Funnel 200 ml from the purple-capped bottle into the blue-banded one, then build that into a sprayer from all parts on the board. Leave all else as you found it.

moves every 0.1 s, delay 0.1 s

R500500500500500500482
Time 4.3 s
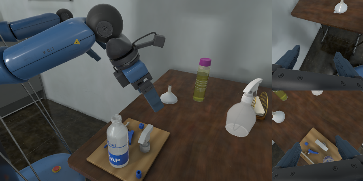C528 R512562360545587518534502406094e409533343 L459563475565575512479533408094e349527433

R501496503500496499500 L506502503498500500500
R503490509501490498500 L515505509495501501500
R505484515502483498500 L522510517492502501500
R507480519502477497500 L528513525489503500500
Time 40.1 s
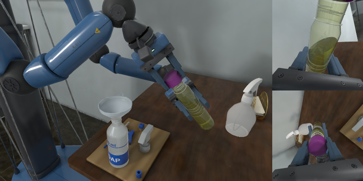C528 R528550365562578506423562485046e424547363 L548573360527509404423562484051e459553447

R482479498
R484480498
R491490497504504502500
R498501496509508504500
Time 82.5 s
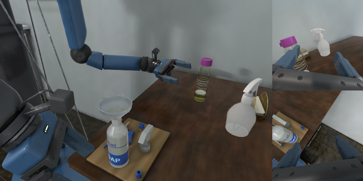C528 R480570306557582510520498402094e395556350 L553571429569491428440549437094e437558458

L474484472509501469500
L475485473509501469500
L476486473509500469500
L477487473508499469500
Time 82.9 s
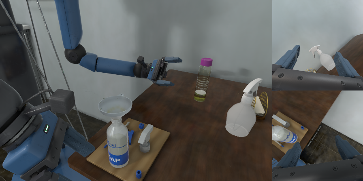C528 R480570306557582510520498402094e395556350 L541564416559470425471579446094e430558457

L477488472508499469500
L478489472508499468500
L478491472508499468500
L478492472507498469500
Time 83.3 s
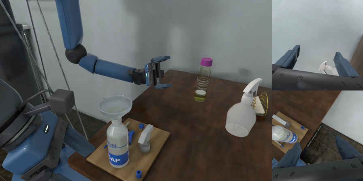C528 R480570306557582510520498402094e395556350 L531559404542454421514589456094e431558458

L477493471506498469500
L476494469506498468500
L475495468505498468500
L474497467504498468500
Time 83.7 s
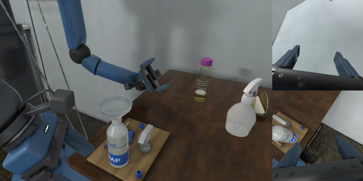C528 R480570306557582510520498402094e395556350 L520556390520446418556575464094e436558457

L473498466504497468500
L470500464504497468500
L468502462503497469500
L467503460502497470500
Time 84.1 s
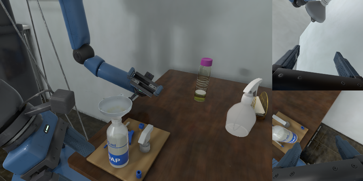C528 R480570306557582510520498402094e395556350 L507555375497446416587540471094e441557455

L468504461502497471500
L473505468501498477500
L481504477501499484500
L490502488501499492500
